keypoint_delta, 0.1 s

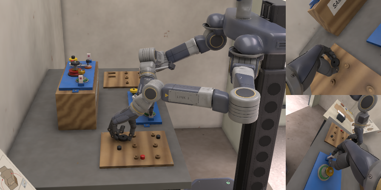R 44 650 1326, 2 100 -7, -3 -7 -100, 8, tips 15 30 124, 15 64 125, 7 44 68, -10 41 61, -22 40 55. L -62 678 1160, 0 100 0, 97 0 -26, 31, tips 15 -24 124, 24 -70 125, 6 -70 125, -10 -40 65, -21 -40 58. Base. Camera 693, 1 40 92, 100 -2 0

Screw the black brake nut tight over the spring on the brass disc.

R499473518501500505500499496t500499501i500500500m500501504r500500504l500500503 L500492500486500505515500497t501487497i499508499m500506498r500500497l501500497 B500500500
